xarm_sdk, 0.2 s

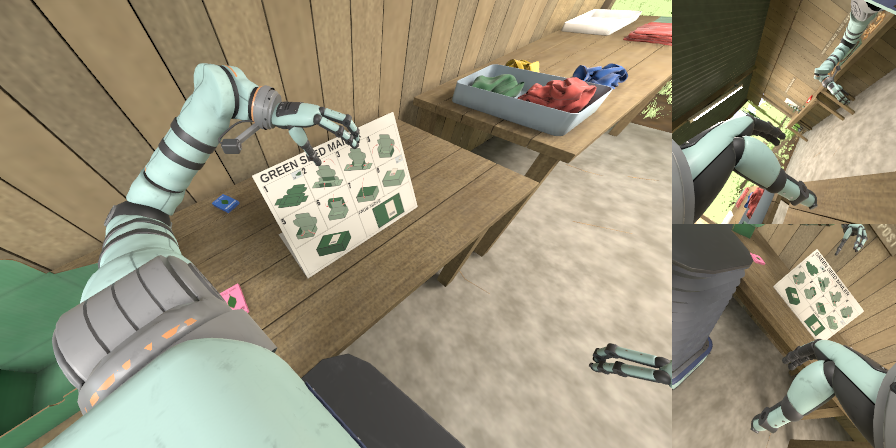R 384 -225 142, 0 0 -100, 17 99 0, 76, tips 13 -5 104, 17 84 105, 3 83 105. L 388 300 335, 32 -44 -84, -32 78 -53, 76, tips 13 5 105, 18 -84 105, 4 -83 105. Base. Head 40 44. Camera 132 54 561, 44 46 -77, 64 -77 -10
right.set_servo_cartesian([383.7, -225.1, 142.3, -179.9, 0.2, 170.2])
right.set_gripper_position(799)
right.move_thumb(12.8, -4.9, 104.2)
right.move_index(17.4, 83.5, 105.4)
right.move_middle(3.3, 83.4, 104.9)
left.set_servo_cartesian([387.5, 300.0, 335.1, -147.5, 6.5, -153.8])
left.set_gripper_position(798)
left.move_thumb(12.7, 4.8, 104.9)
left.move_index(17.7, -83.7, 105.0)
left.move_middle(3.6, -83.4, 105.0)
base.move(0.0, 0.0, 0.0)
head.move(40.1, 43.9)

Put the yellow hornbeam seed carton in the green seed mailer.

right.set_servo_cartesian([383.8, -225.1, 142.2, -179.8, 0.2, 170.2])
right.set_gripper_position(797)
right.move_thumb(12.7, -5.5, 104.0)
right.move_index(17.4, 83.3, 105.5)
right.move_middle(3.2, 83.2, 104.9)
left.set_servo_cartesian([390.7, 349.8, 334.3, -152.6, 10.1, -153.6])
left.move_index(17.6, -83.4, 104.9)
left.move_middle(3.7, -83.8, 104.9)
base.move(0.1, 0.0, 0.0)
head.move(40.0, 43.9)
